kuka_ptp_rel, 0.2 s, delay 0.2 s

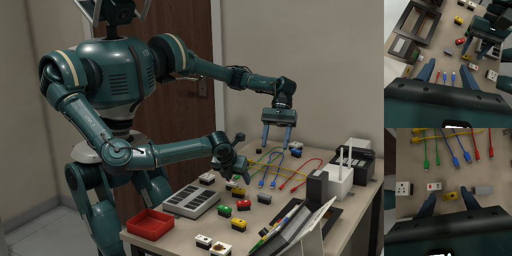R joints 50 -1 -70 70 -108 66 -49, 411 172 68, -16 57 -81, 96 27 0, 60. L joints 33 62 -34 97 -83 71 -52, 476 287 170, 20 -57 -79, -94 -34 0, 60. Torso joints 419. Base. Camera 1262 -824 691, -69 65 -32, 70 71 -6

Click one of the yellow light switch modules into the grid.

R: PTP_REL {A1 -0.79, A2 -0.40, A3 -0.39, A4 -1.83, A5 -0.02, A6 -1.17, A7 -1.58}
